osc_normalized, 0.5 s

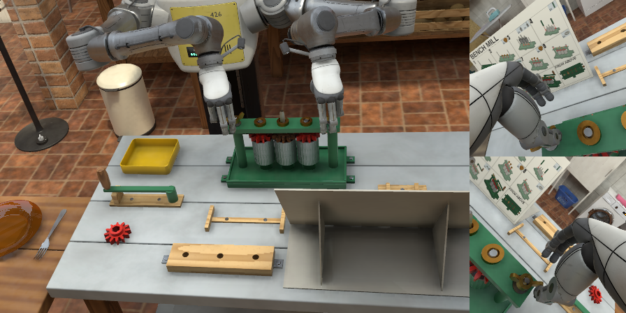R 609 121 194, 0 0 -100, 98 20 0, 48, tips 13 17 134, 25 82 135, 7 81 135, -11 44 71. L 624 366 195, -1 0 -100, -98 -20 1, 48, tips 13 -17 134, 26 -82 135, 6 -82 135, -11 -43 72. Camera 1725 368 1006, -76 -17 -63, -10 99 -14

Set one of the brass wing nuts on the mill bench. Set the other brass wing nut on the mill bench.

[-0.191, 0.095, -0.023, 0.009, -0.004, 0.175, 0.12, -0.002, 0.007, 0.001, 0.000, 0.000, 0.000, 0.000, 0.000, 0.000, 0.000, 0.000, 0.000, -0.193, 0.119, -0.024, -0.003, -0.003, 0.178, 0.11, 0.004, -0.008, 0.001, 0.000, 0.000, 0.000, 0.000, 0.000, 0.000, 0.000, 0.000, 0.000]
